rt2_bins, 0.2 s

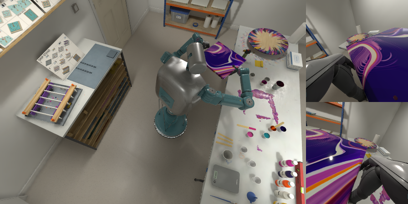R 573 -176 261, -1 42 -91, 100 -1 -1, 53, tips 11 0 124, 13 93 125, 6 43 71. L 576 180 262, -1 -42 -91, -100 0 1, 52, tips 13 0 125, 12 -90 125, 6 -43 71. Base. Camera -584 -415 1430, 26 37 -89, 78 -62 -3

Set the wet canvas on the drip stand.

0 128 128 128 128 128 128 153 128 128 128 128 128 128 128 128 128 128 128 128 128 128 128 121 128 128 128 128 128 128 128 128 128 115 127 142
